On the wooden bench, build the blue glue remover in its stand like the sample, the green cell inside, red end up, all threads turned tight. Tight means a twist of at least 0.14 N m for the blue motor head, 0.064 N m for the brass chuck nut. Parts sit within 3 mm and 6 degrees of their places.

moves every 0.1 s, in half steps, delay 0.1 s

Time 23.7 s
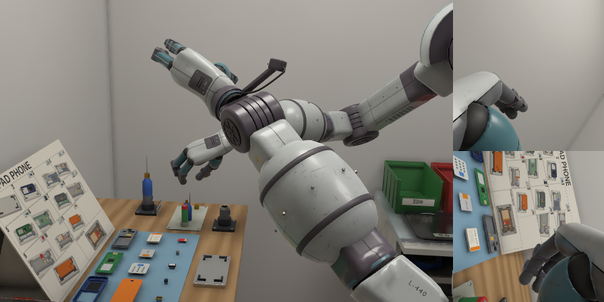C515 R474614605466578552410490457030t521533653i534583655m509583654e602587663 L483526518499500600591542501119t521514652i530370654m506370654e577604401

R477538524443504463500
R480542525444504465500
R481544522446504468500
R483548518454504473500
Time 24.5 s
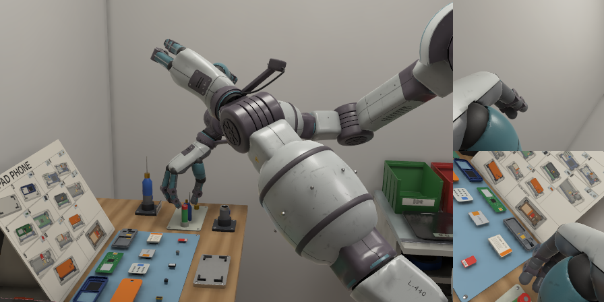C515 R469634610501600499407500464030t521533653i534583655m509583654e599587662 L483526518499500600591542501119t521514652i530370654m506370654e577604401

hold
R502506499
hold
R500500500
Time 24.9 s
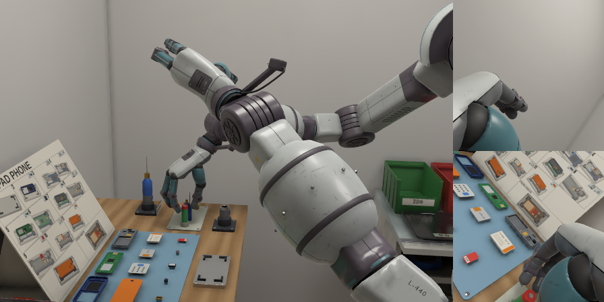C515 R469636610500600500407500464030t521533653i534583655m509583654e600588661 L483526518499500600591543501119t521514652i530370654m506370654e577604401

hold
hold
R498500501t500503500i500498500m500499500
R498498504t500506500i500495500m500496500
R498498504i500495500
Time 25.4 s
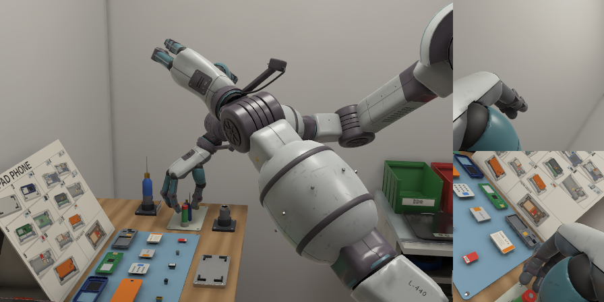C515 R469636610500600500407500464029t521533653i534583655m509583654e599588661 L483526518499500600591542501119t521514652i530370654m506370654e577604401

Rt500505500i500495500m500496500
Rt500504500i500495500m500496500
Rt500504500i500495500m500496500
Rt500504500i500494500m500496500
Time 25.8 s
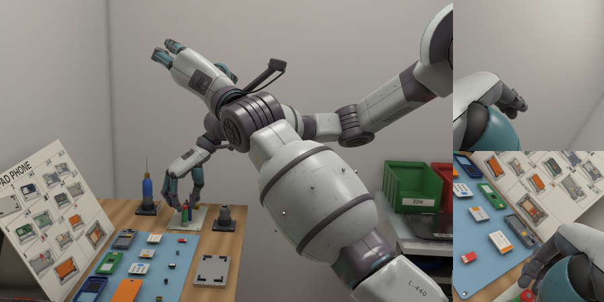C515 R469636611500600500407500464017t522540653i534576655m509578654e599588661 L483526518499500600591542501119t521514652i530370654m506370654e577604401

Rt500504500i500494500m500496500
Rt500499500i500499500m500496500
Rm500496500
Rt500502499i500497499m501500500
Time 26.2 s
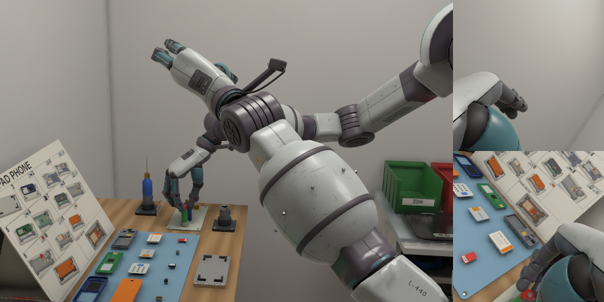C515 R469636611500600500407500464010t521542654i534572655m509574654e599588661 L483526518499500600591543501119t521514652i530370654m506370654e577604401

R500498500t501508498i499495498m500500499
R500482500t501512497i499493498m500499499
R503460501t501510498m500497499
R513436501i499495499m500497499
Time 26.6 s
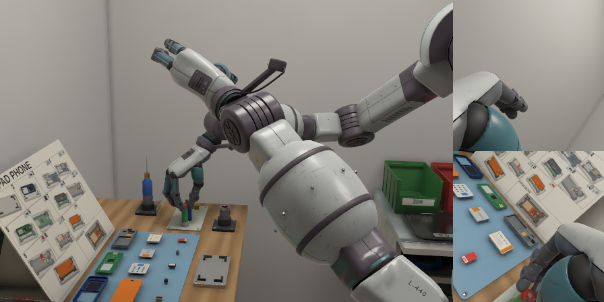C515 R469635611500600500407500464009t521543653i534570655m509573654e599587662 L483526518499500600591542501119t521514652i530370654m506370654e577604401

R527422502m500496498
R548424505i499494498
R568438506t501510497
R579468509t501511497i499493498m499495498
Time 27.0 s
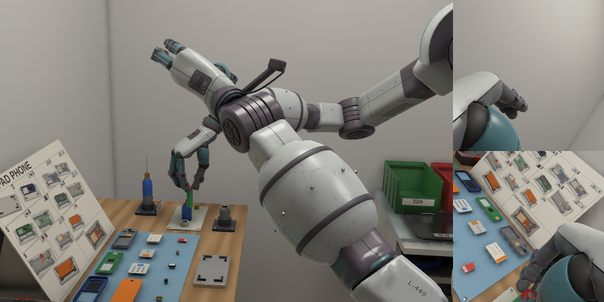C515 R475619611500600500407500464008t521543653i534570655m509573654e602582667 L483526518499500600591543501119t521514652i530370654m506370654e577604401

R575490509e561472539
R561504506t502511497i498494498
R541504505m500495498
R520504501
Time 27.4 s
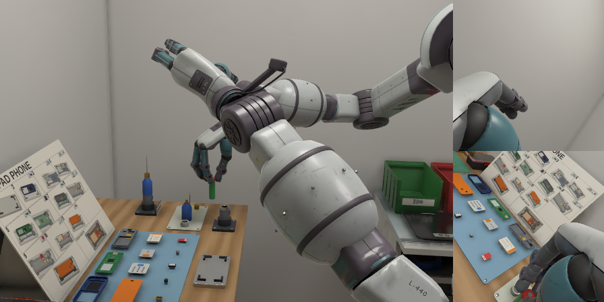C515 R490615613499600500407499464007t521544653i534569655m508573654e615576675 L483526518499500600591542501119t521514652i530370654m506370654e577604401

R506500501
R500500500
hold
hold
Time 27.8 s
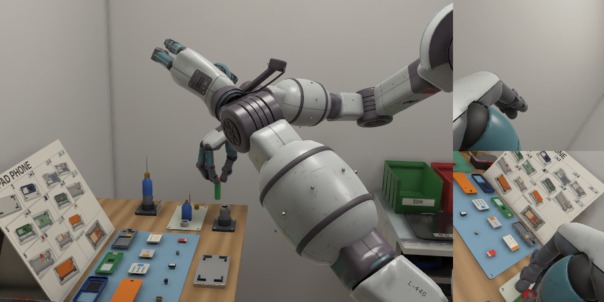C515 R493616613500600500407500464007t521544653i534570655m509573654e618576676 L483526518499500600591542501119t521514652i530370654m506370654e576604401

hold
R513504499
R526512495
R527518494
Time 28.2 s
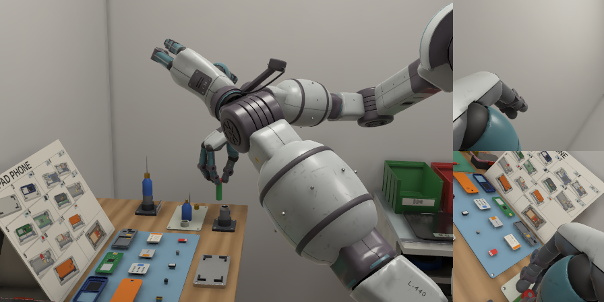C515 R495617613500600500407500464007t521544653i534570655m509573654e618575677 L483526518499500600591542501119t521514652i530370654m506370654e576604401

R520518494500498500500
R511520498
R503520501
R498512501
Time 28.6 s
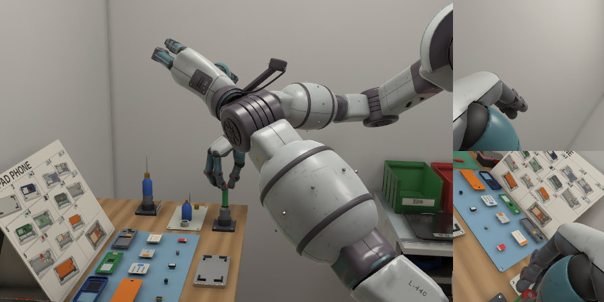C515 R498621612500600500407500464007t521544653i534570655m509573654e622575678 L483526518499500600591543501119t521514652i530370654m506370654e576604401

hold
hold
hold
R500512500
R501526502
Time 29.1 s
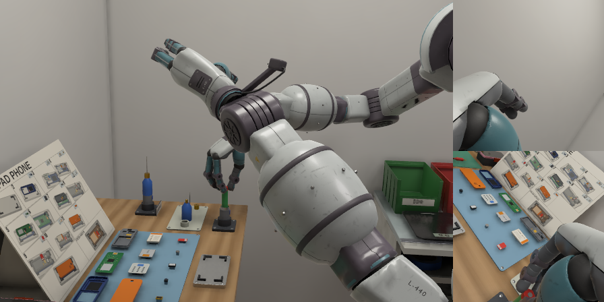C515 R498622612500600500407500464007t521544653i534570655m509573654e622576677 L483526518499500600591543501119t521514652i530370654m506370654e576604401

R503534501
R503534501
R501530502
R501526502
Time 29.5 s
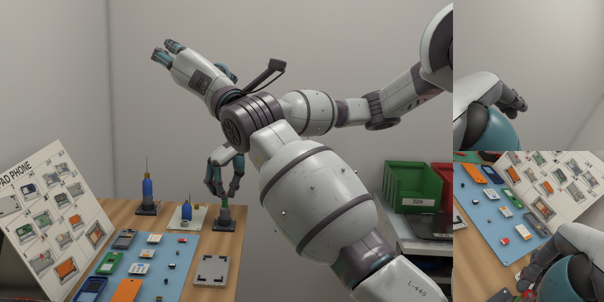C515 R498628612500600499407500464007t521544653i534570655m509573654e624578676 L483526518499500600591542501119t521514652i530370654m506370654e576604401

R500522500
R502518499
hold
hold
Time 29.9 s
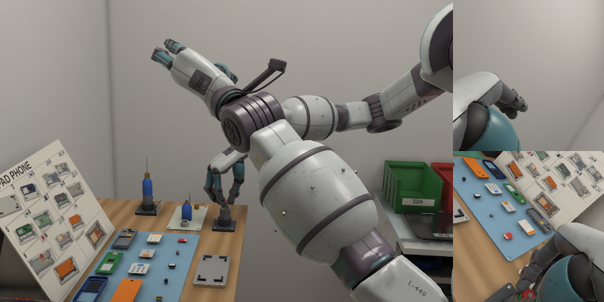C515 R498633612500600499407500464007t521544653i534570655m509573654e624580676 L483526518499500600591542501119t521514652i530370654m506370654e576604401

hold
Rt501505498i499497499m500498499
Rt500499500i500499500m500499500
Ri500501500m500501500
hold
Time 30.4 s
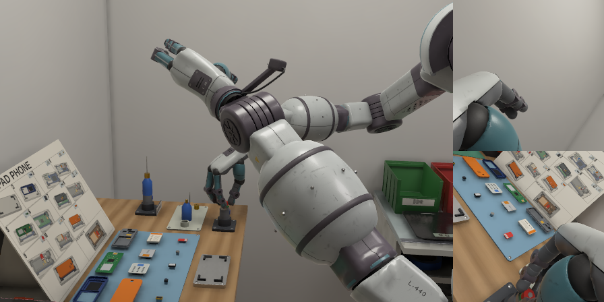C515 R499633612500600500407500464009t521543653i534570655m509573654e624580675 L483526518499500600591542501119t521514652i530370654m506370654e576604401

Rt500499500i500501500m500501500
R500500500i500501500m500501500
Rt500495500i500505500m500505500
Rt500492500i500513500m500510500
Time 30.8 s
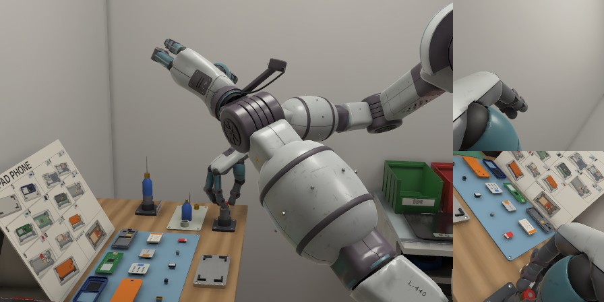C515 R499633612500600500407500464012t521542653i534572655m509575654e624580675 L483526518499500600591542501119t521514652i530370654m506370654e576604401

Rt500490500i499514499m500515499
Rt500489500i500513499m500512500
Rt501490500i500508500m500508500
Rm500502501
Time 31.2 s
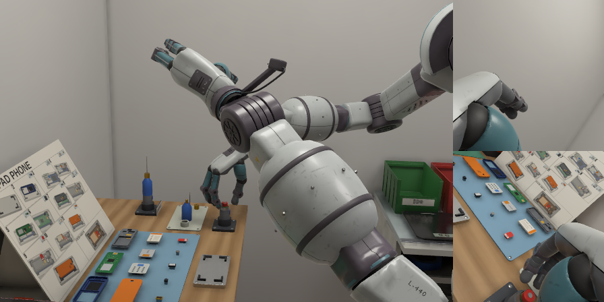C515 R499633612500600500407500464038t521530653i534587654m509590654e624580675 L483526518499500600591542501119t521514652i530370654m506370654e576604401

hold
Rt500499500m500499500
hold
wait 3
R500490500
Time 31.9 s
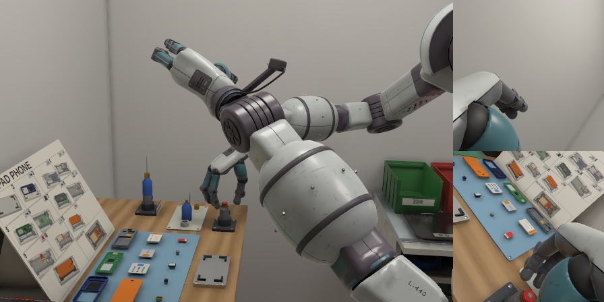C515 R499633612500600500407500464044t522526653i534590655m509591654e624580675 L483526518499500600591542501119t521514652i530370654m506370654e576604401

R500472500
R484460505
R460460511500496500500
R433472522500494500500
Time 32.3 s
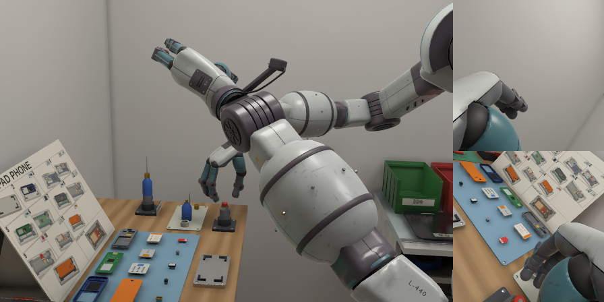C515 R496627613500600500407500463044t522526653i534590655m509591654e623578676 L483526518499500600590543501119t521514652i530370654m506370654e576604401

R413486527500492500500
R411498528500492500500
R419506526500494500500
R435510520500494500500
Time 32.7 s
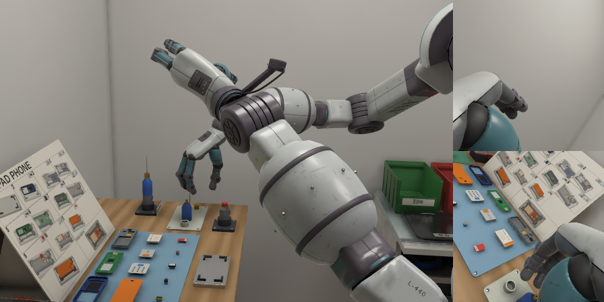C515 R479625619501600499409500458044t522526653i534590655m509591654e610580672 L483526518499500600591542501119t521514652i530370654m506370654e576604401

R455514515
R473512510501498502500
hold
hold
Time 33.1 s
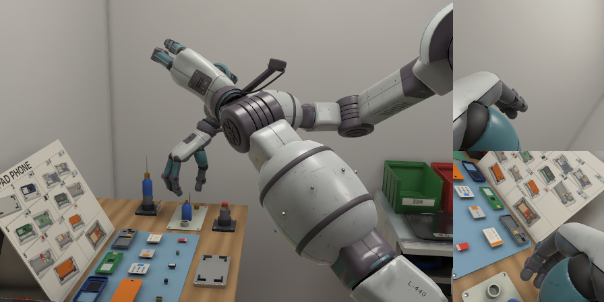C515 R470627621501600499411501455044t522526653i534590655m509591654e601581667 L483526518499500600591542501119t521514652i530370654m506370654e576604401

hold
R498530501501500502500
R495558503
R498566504501500502500
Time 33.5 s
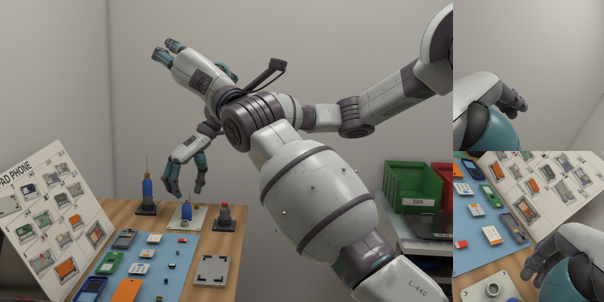C515 R469631622500600500411500455044t522526653i534590655m509591654e601582666 L483526518499500600590543501119t521514652i530370654m506370654e576604401

R498550504
R500536500
R502526499
R502514499
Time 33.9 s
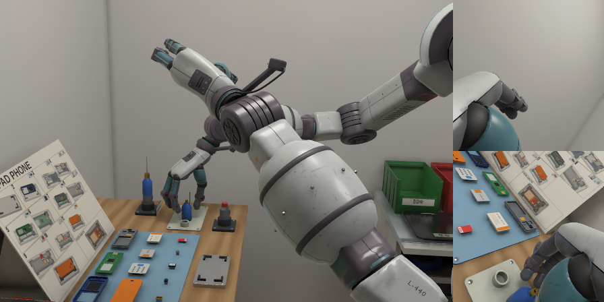C515 R469641622499600500411500455044t522526653i534590655m509591654e602586664 L483526518499500600591542501119t521514652i530370654m506370654e576604401

hold
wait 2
Rt500504500i500495500m500497500
Rt500505500i500494500m500495500
Rt500505500i500494500
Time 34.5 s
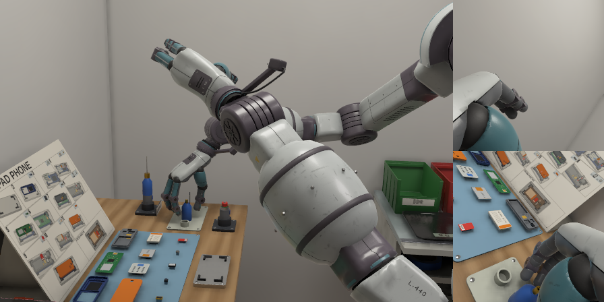C515 R469643622499600500411499455043t522526653i534589655m509590654e602587664 L483526518499500600591542501119t521514652i530370654m506370654e576604401

Rt500504500i500494500m500495500
Rt500504500i500494500m501496500
Rt500504500i500494500m501496500
Rt500504500i500493500m500495500
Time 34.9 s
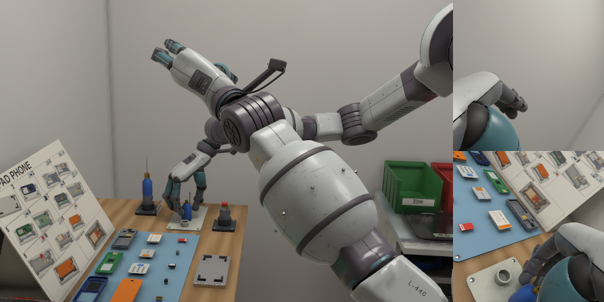C515 R469643622499600500411499455030t522532653i534581655m509584654e602587664 L483526518499500600591542501119t521514652i530370654m506370654e576604401

Rt499504500i500493500m500495500
Rt500499500i500499499m500495500
Ri499500499m500495500
Rt500503499i499496499m499500500
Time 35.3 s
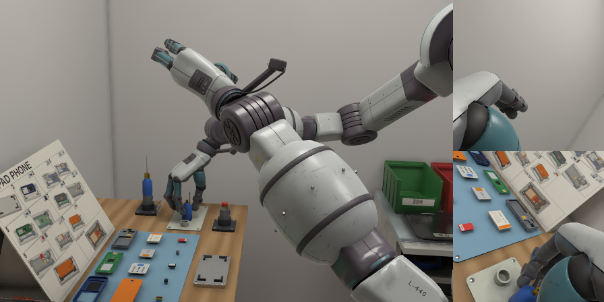C515 R469642622499600500411499455024t521533654i535576656m509579654e602587664 L483526518499500600591543501119t521514652i530370654m506370654e576604401

Rt501511498i499492499m500499499
Rt501516497i499490498m500497498
Rm500495498
R500490500
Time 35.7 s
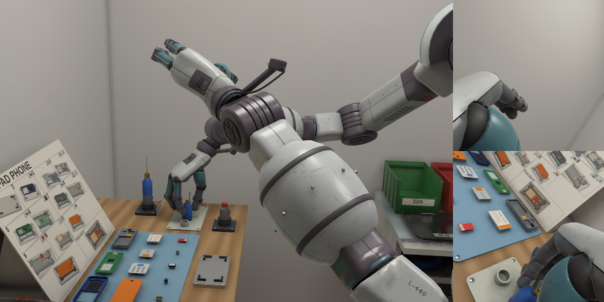C515 R469642622499600500411499455022t521534653i534576655m509578654e602587664 L483526518499500600591542501119t521514652i530370654m506370654e576604401

R500470500i498491497
R500448500500494500500t502514496
R502436499500480500500t502515496i498490497
R505442497499462498500t502516496m500495498
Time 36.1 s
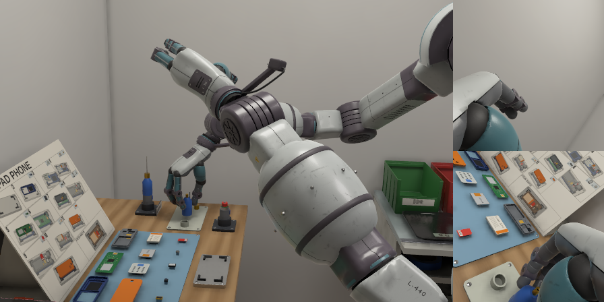C515 R469636622499600500411499454021t520535653i534575655m509577654e602585665 L483526518499500600591543501119t521514652i530370654m506370654e576604401

R508454497501440497500t503517496i498489497m500494498
R511466498501426497500t503519495i498488496m500493497
R514472496499422498500
R521478492498422497500m499493497
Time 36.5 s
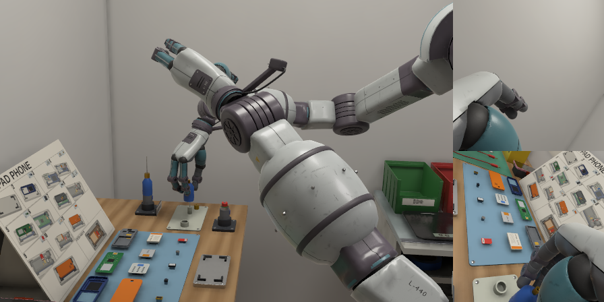C515 R471626622499600501437500422021t520535653i534575656m509577654e595579666 L483526518499500600591542501119t521514652i530370654m506370654e577604401

R528482489500422496500
R531484489501422497500
R532486487501422497500e448478479
R532488487500422496500e448476479
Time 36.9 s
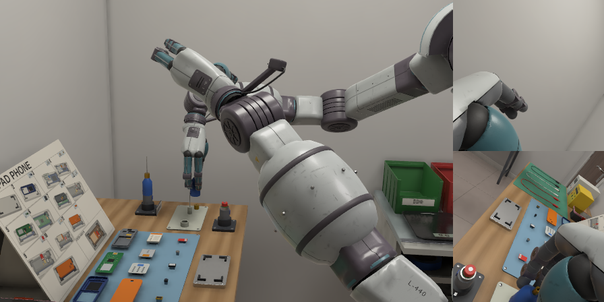C515 R477622620498600500490500400021t520535653i535575655m509577654e586576662 L483526518499500600591542501119t521514652i530370654m506370654e576604401

R532490487501422494500
R533494488502422496500e455478479
R532494487501422497500e458452494
R532496487501422497500e458426505
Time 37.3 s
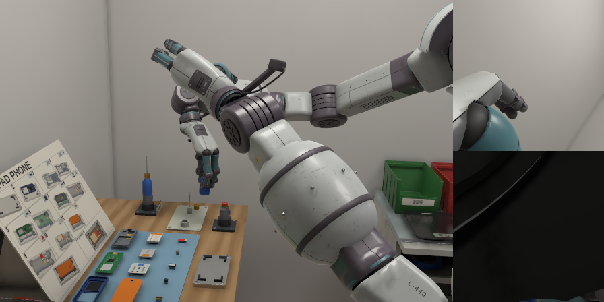C515 R484619617498600500547501412021t520535653i535575655m509577654e576571658 L483526518499500600591542501119t521514652i530370654m506370654e576604401

R533500488502422496500e460416509
R533502488502422496500e461414506
R535504487501422497500e464414504
R533502488501422497500e468414502
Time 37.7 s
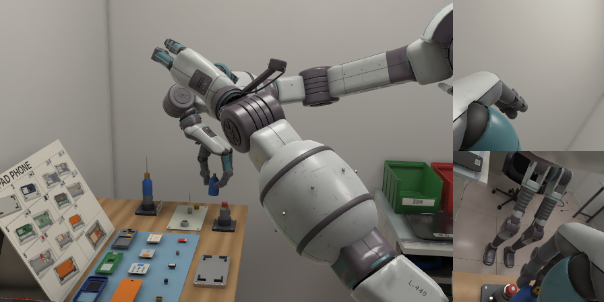C515 R491619614498600500588502452021t520535653i535575655m509577654e569555660 L483526518499500600591542501119t521514652i530370654m506370654e577604401

R534504490501424497500e470418498
R526504493501444497500e478440495
R512500497501474497500e488470496
hold
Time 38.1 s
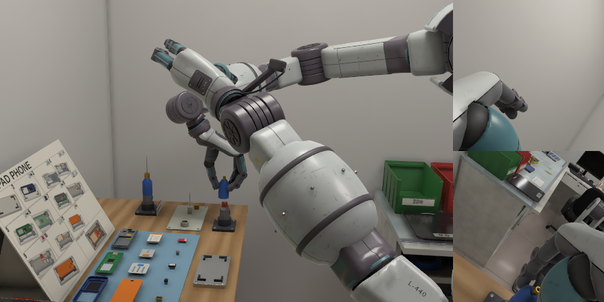C515 R497620612499600500600501502021t520535653i535575655m509577654e563538661 L483526518499500600590543501119t521514652i530370654m506370654e577604401

hold
R498498501
hold
hold
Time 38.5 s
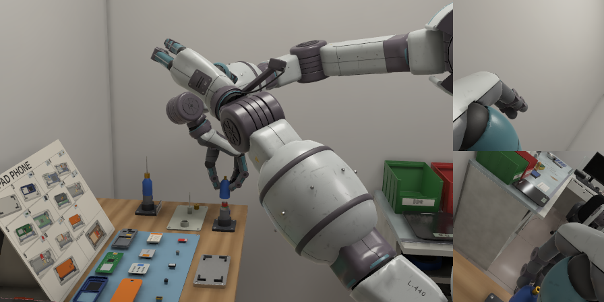C515 R498620612500600500600500505021t520535653i535575655m509577654e563538660 L483526518499500600591543501119t521514652i530370654m506370654e576604401

R501512502
R500524504
R500532504
R498530501
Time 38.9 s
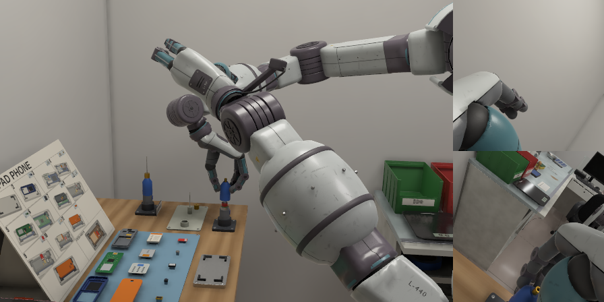C515 R498623613500600500600500505021t520535653i535575655m509577654e563539660 L483526518499500600591542501119t521514652i530370654m506370654e576604401

R500526500501498502500t504519495m500494498
R502518499501506502500
R502510499500542500500e513508509
R501504502500582500500e530512524
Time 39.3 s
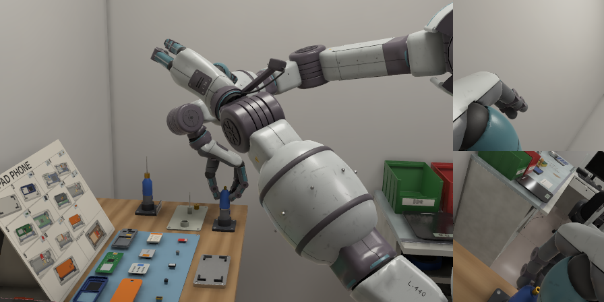C515 R498628613499600500600501504021t520535653i535575655m509577654e562542659 L483526518499500600591542501119t521514652i530370654m506370654e576604401

R501504502498600501500
R502504503498604501500e561514547
R502504503498604501500
R501504502498604501500e582502557
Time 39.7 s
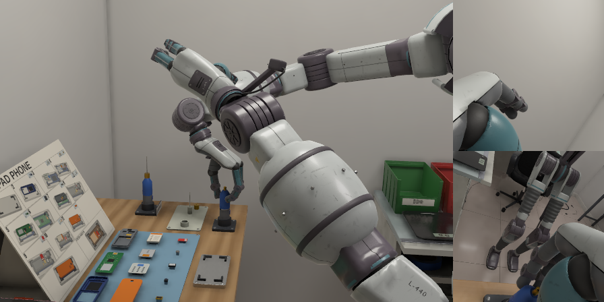C515 R498628612500600501580501440021t520535653i535575655m509576654e571544666 L483526518499500600591542501119t521514652i530370654m506370654e577604401

R504504502497604502500
R502504503497604502500e594492558
R504504502497602502500
R504504502498598504500
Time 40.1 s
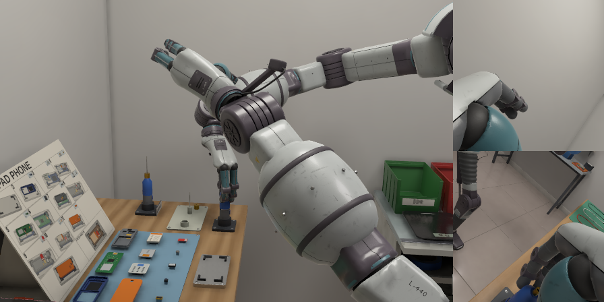C515 R498629612501600502516501401020t520535653i535575655m509577654e588544677 L483526518499500600591542501119t521514652i530370654m506370654e577604401

R503502501498586504500t506519495i497488496e573476536
R503504501498572504500e551466527
R503504501499564503500
R503504501498560501500
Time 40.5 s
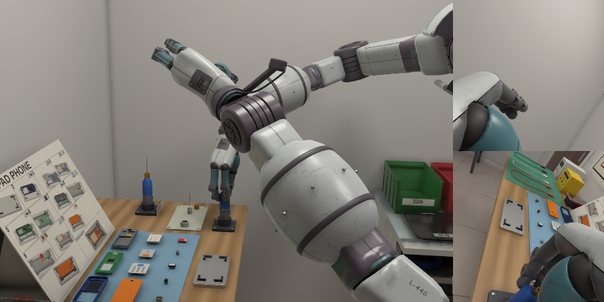C515 R497629612500600501453501412021t520535653i534575655m509577654e602538685 L483526518499500600590543501119t521514652i530370654m506370654e577604401

R503504501498556501500e524480511
R504504500499552503500
R504504500501550502500e513492506
R504504500500550500500
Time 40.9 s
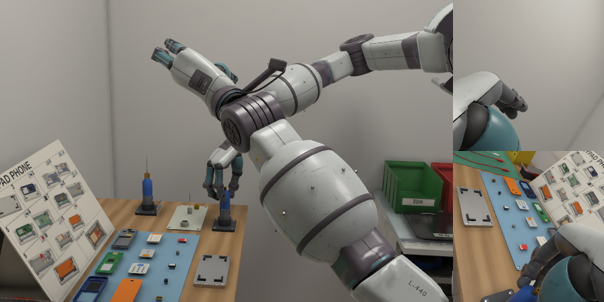C515 R497629612500600500421500439021t520535653i534575655m509577654e607534687 L483526518499500600590543501119t521514652i530370654m506370654e577604401

R503502498500554500500
R503502498501556502500
R503502498501556502500
R503502498501566502500
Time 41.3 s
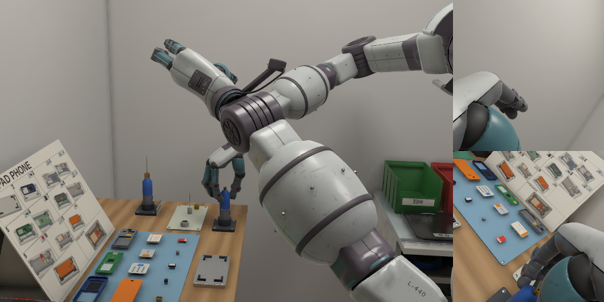C515 R497629612500600500404500474021t520535653i534575655m509577654e609537687 L483526518499500600591542501119t521514652i530370654m506370654e576604401

R503502498500580500500e470530483
R502502499500588500500
R501504497503596501500
R501502497503602501500e418546453
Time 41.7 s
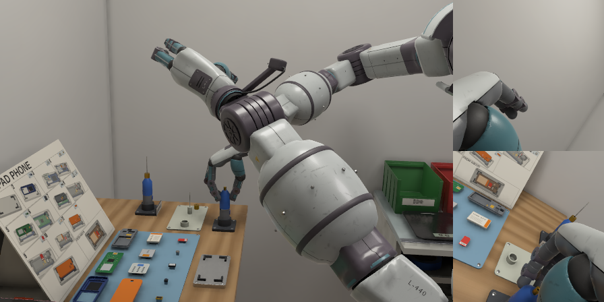C515 R497629613500600499404500529021t521535653i534576655m509577654e604543684 L483526518499500600590543501119t521514652i530370654m506370654e576604401

R501502497502604499500
R501504497503604498500e411548438
R501502497503604498500
R499504498503602498500e425546434
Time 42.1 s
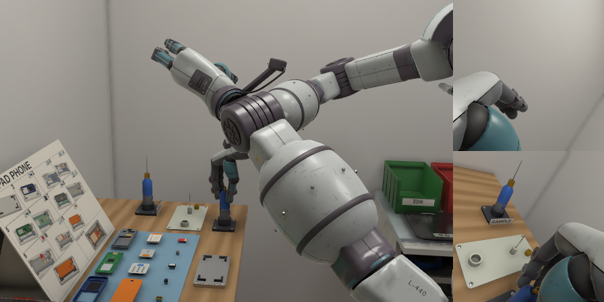C515 R498629613499600498452501588021t521535653i534576655m509577654e588553674 L483526518499500600591543501119t521514652i530370654m506370654e577604401

R499504498502596496500e426514443
R499504498502582496500e430474457
R499502498502548496500e453472475
R499502498501518497500
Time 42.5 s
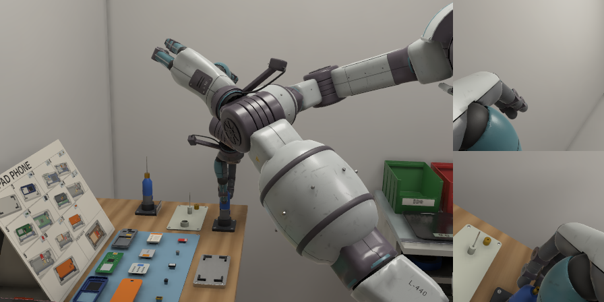C515 R498629613499600500519501598021t521535653i534576655m509577654e574556664 L483526518499500600591543501119t521514652i530370654m506370654e577604401

hold
hold
hold
Rt504518495
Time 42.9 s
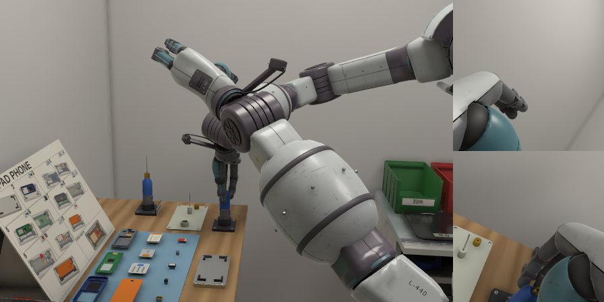C515 R498629613500600500527500596021t521535653i534576655m509577654e571555663 L483526518499500600590543501119t521514652i530370654m506370654e577604401

R499502498500498500500t502508498i499494498m500497499e496490500
Rt500499500i500499500m500499500e494482502
R499504498500498500500i500501500m500501500
Rt500499500e494484502
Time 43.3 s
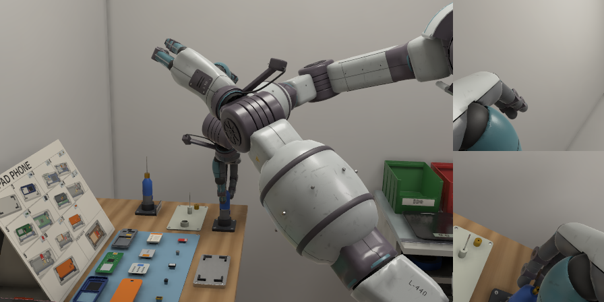C515 R498629613499600500526500597023t521534653i534577656m509577654e571553663 L483526518499500600590543501119t521514652i530370654m506370654e577604401

R499504498500498500500t500499500i500501500m500501500
R500500500500496500500t500498500i500501500m500502500
R500500500t500495500i499505499m500506500
R500500500500490500500t500493500i499512499m500510500
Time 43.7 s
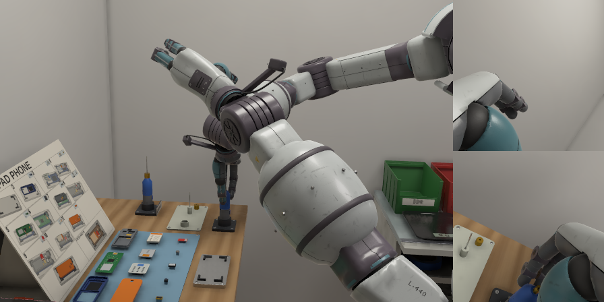C515 R498629612500600501524500597026t521533653i535579656m509580654e570551663 L483526518499500600591542501119t521514652i530370654m506370654e576604401

R500500500500456500500t501493500i499512499m500511500
R502500499499420498500t501497500i500507500m500506500e538462540
R504500500500402500500i500501500
R504498500498396501500m500499500
